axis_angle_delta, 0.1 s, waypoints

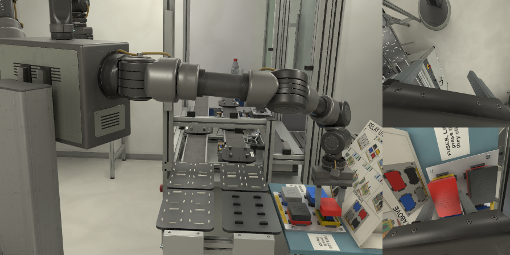R 455 -683 51, 0 0 -100, -49 87 0, 55. L 375 293 437, 0 0 -100, 0 100 0, 110. Base. Camera -732 -928 598, 82 52 -26, 54 -84 2

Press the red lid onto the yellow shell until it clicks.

right position: 0.0 0.1 -1.6; rotation: -0.27 -0.96 -0.01 0.3; gripper: 4.5
left position: 0.0 0.0 0.0
base: 0.0 0.0 0.1
